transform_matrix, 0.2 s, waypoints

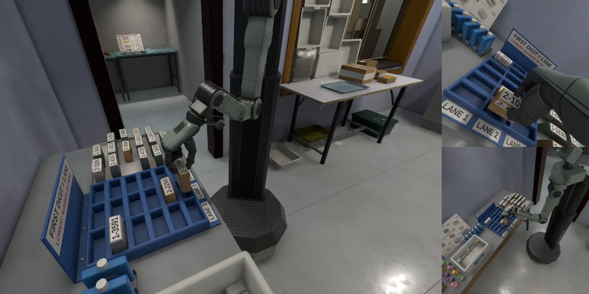R 497 -239 141, 0 -1 -100, 55 -83 1, 15, tips 19 32 148, 20 80 150, 8 54 75, -13 51 68. Base. Camera 1047 -25 587, -84 -12 -54, -13 99 -1
matrix: 0.833 0.553 0.004 0.497 0.553 -0.833 -0.012 -0.239 -0.003 0.012 -1.000 0.141; gripper: 0.015; thumb: 0.019 0.032 0.148; index: 0.020 0.080 0.150; middle: 0.008 0.054 0.075; ring: -0.013 0.051 0.068
base: 0.000 0.000 0.000

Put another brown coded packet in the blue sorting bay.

matrix: 0.843 0.538 0.004 0.496 0.538 -0.843 -0.012 -0.239 -0.003 0.012 -1.000 0.134; gripper: 0.000; thumb: 0.020 0.047 0.144; index: 0.022 0.065 0.146
